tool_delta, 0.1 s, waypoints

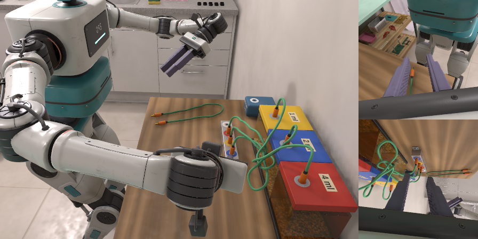R 93 426 449, 28 57 77, -94 0 35, 36. L -41 440 933, -73 55 -41, -49 1 87, 36. Base. Camera 603, 1 58 82, 100 -1 0

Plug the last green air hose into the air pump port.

R500501500501500500500 L485486520491498506500 B500500500
